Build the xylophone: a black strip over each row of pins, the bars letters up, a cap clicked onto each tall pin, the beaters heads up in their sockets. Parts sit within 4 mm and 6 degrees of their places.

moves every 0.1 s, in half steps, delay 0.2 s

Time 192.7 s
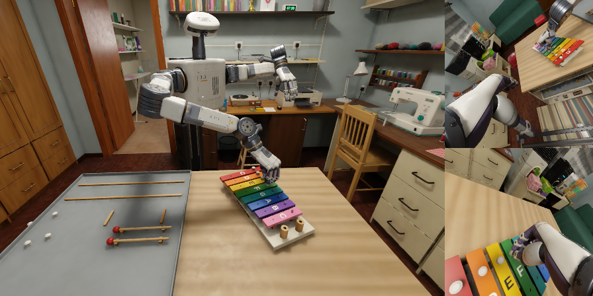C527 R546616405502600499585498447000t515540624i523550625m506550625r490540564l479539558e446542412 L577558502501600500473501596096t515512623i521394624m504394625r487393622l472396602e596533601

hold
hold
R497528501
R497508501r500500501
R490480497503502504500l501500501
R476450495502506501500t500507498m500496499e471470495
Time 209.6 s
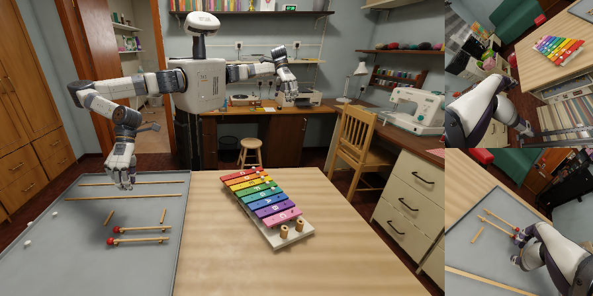C527 R418604383500600500498500400022t515528625i524566625m506566626r490540566l479539559e357545463 L577558501500600500473500596096t515512623i521394624m504394625r487393622l472396602e596532601

R375500487500494500500
R375502487
R378502486499494502500e488496548
R377506488499494502500e493498534
R377516488500494500500e495506529
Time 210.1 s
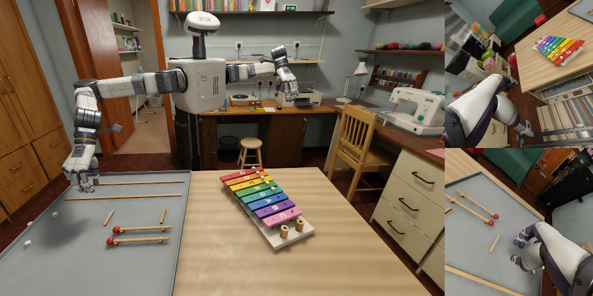C527 R388604380500600500502500400022t515528625i524566625m506566626r490540566l479539559e352545479 L577558501500600500473500596096t515512623i521394624m504394625r487393622l472396602e596532601

R382526488500494500500
R392544488
R405562490499496502500
R435570493
R460570496
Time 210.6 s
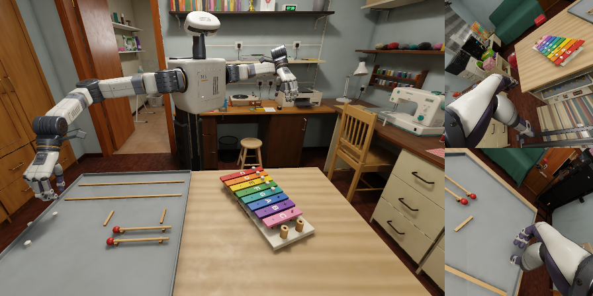C527 R361612378500600500506500400022t515528625i524566625m506566626r490540566l479539559e351547482 L577558501500600500473500596096t515512623i521394624m504394625r487393622l472396602e596532601

R485558499500498500500e505526489
R494544499e505524494
R500522500
hold
R502502501
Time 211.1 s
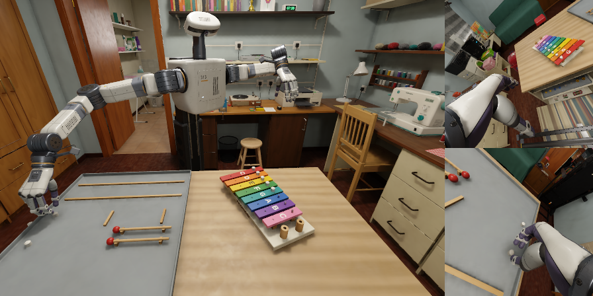C527 R355624377500600500508500400022t515528625i524566625m506566626r490540566l479539559e352552480 L577558501500600500473500596096t515512623i521394624m504394625r487393622l472396602e596532601

hold
hold
R500510500
R500520500
R500526500
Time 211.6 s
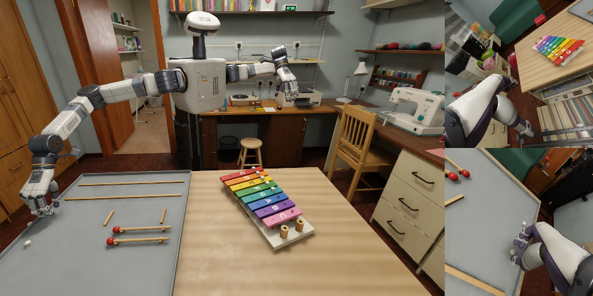C527 R355625377500600500508500400022t515528625i524566625m506566626r490540566l479539559e353553480 L577558501500600500473500596096t515512623i521394624m504394625r487393622l472396602e596532601

R500524500t500506500i500495500m500494500
R500518500
R500510500t500506500i500495500m500494500
Rt500506500i500495500m500494500
Rt500506499i500495500m500494499
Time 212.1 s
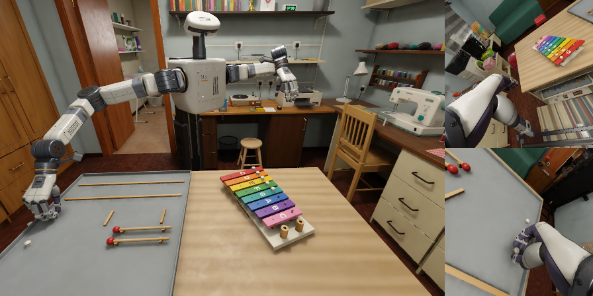C527 R355630377500600500508500400013t515533625i524562625m506561626r490540566l479539559e353555478 L577558501500600500473500596096t515512623i521394624m504394625r487393622l472396602e596532601

Rt500502499i500495500m500499499
Rt500504499i499499500m500498499
Rt501509498i499498499m500496498r500500499l500500499
R500492500t501513496i499497498m500493497r500500497l501500497
R498476499t501515495i499495498m500493497
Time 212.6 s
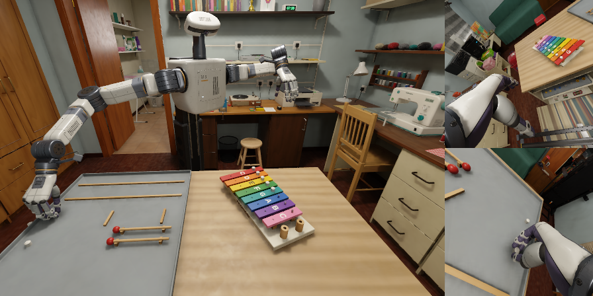C527 R356630377500600500508500400009t515534625i524558626m506558626r490540566l479539559e353555478 L577558501500600500473500596096t515512623i521394624m504394625r487393622l472396602e596532601

R503452499t501513496i499494498r500500497l501501497
R509432500r500500497l501500497
R530422503r500500497l500500498
R557420505r500500497l500500498e493470514
R586432506e496476509
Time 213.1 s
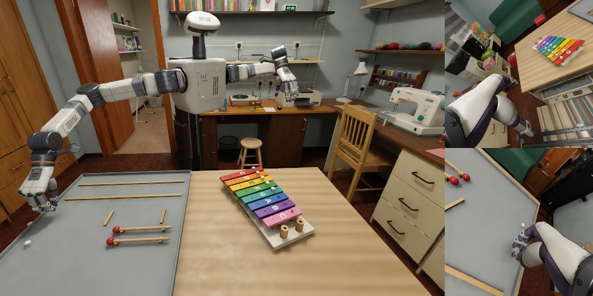C527 R357620377500600500508500400006t515536625i524558625m506558626r491540562l479539555e352551480 L577558501500600500473500596096t515512623i521394624m504394625r487393622l472396602e596532601

R607448504r500501497l500501498e498480499
R615468504e501482483
R622482505500500500500e505490471
R624490506r499501499l500501499e507500466
R623496508e511506459
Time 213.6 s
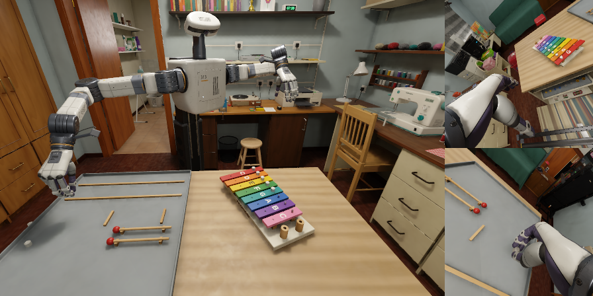C527 R383606379500600500508500400006t515536625i524558625m506558626r491541558l479540552e352545479 L577558501500600500473500596096t515512623i521394624m504394625r487393622l472396602e596532601

R623500508
R621502507r500501499l500501499
R624500506
R625500507
R625500507r500501499e538498416
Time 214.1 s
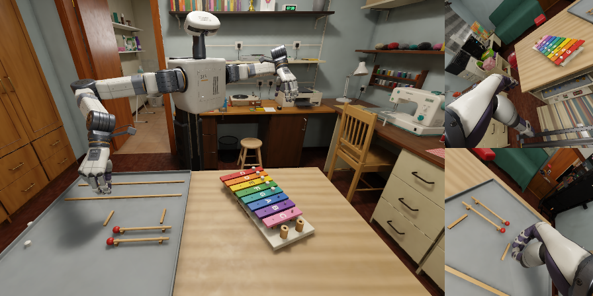C527 R409606380500600500507500400006t515536625i524558625m506558626r490542557l478542551e354545470 L577558501500600500473500596096t515512623i521394624m504394625r487393622l472396602e596532601

R623500508
R624500506
R624500506
R623500508
R623500508
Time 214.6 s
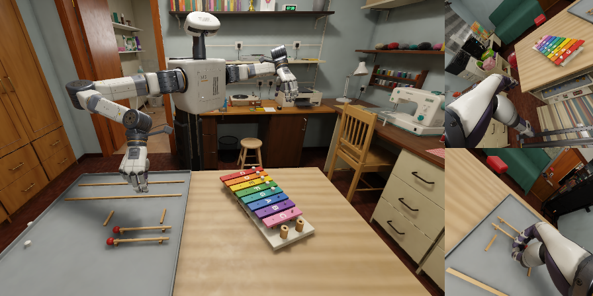C527 R443606382500600500507500400006t515536625i524558625m506558626r490543556l478542551e368542444 L577558501500600500473500596096t515512623i521394624m504394625r487393622l472396602e596532601

R623500508
R623500508500502500500
R623500508e613478426
R625500507e616476434
R622498505e617480445
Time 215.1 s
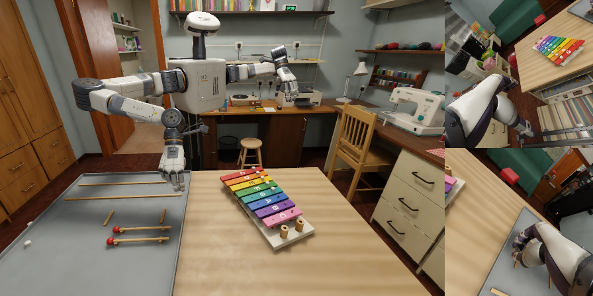C527 R473606384500600500507500400006t515536625i524558625m506558626r490543556l478542551e391538423 L577558501500600500473500596096t515512623i521394624m504394625r487393622l472396602e596532601

R621500507e624488455
R623500508e621490465
R624500509e626494474
R624498506e623496484
R623498508
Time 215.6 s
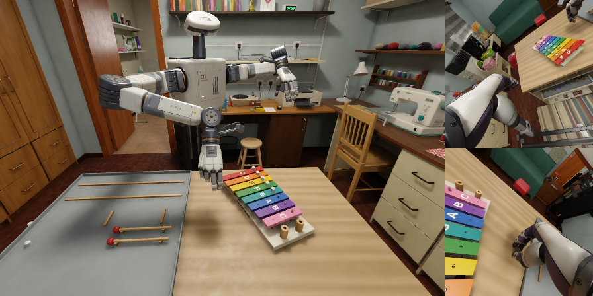C527 R500606385499600500506500400006t515536625i524558625m506558626r490543556l478542551e415534413 L577558501500600500473500596096t515512623i521394624m504394625r487393622l472396602e596532601

R621502507
R623504508
R619506506
R616510507e615514524
R604518505e602514529
